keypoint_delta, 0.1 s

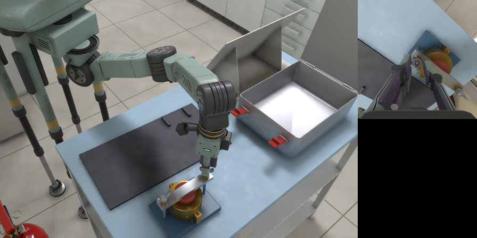R 82 702 505, 0 100 1, -28 1 -96, 23. Base. Camera 862, 1 72 69, 100 -1 0

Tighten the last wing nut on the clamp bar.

R506488507493501477505500520
